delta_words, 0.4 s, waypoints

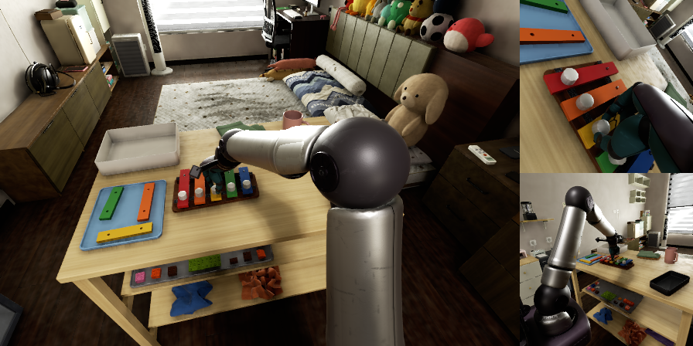R -137 548 548, 2 100 0, -68 1 74, 8, tips 16 31 124, 15 64 125, 6 45 63, -11 42 56, -22 42 51. Camera 611, 0 67 75, 100 0 0

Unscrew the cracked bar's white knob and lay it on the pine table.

R right 2 up 2 away 1 ccw 56 tipleft 1 close 8t500512497i502487496m500500500r500500500l500500500
